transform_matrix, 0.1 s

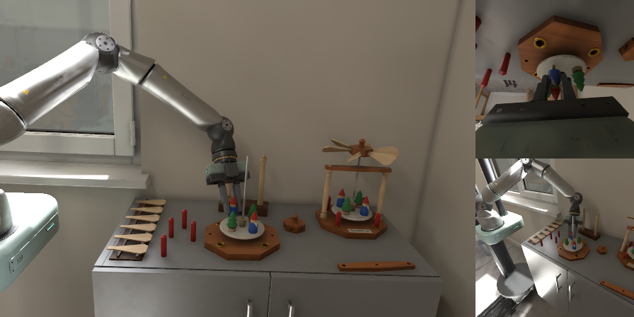R 566 225 80, 18 -53 -83, 95 32 0, 23. Camera 522 -693 492, 5 96 -29, 100 -4 5
matrix: -0.268 0.946 0.183 0.566 0.782 0.325 -0.532 0.225 -0.562 0.000 -0.827 0.080; gripper: 0.023

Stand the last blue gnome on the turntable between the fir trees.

matrix: -0.281 0.941 0.191 0.566 0.778 0.340 -0.529 0.226 -0.562 0.000 -0.827 0.075; gripper: 0.000
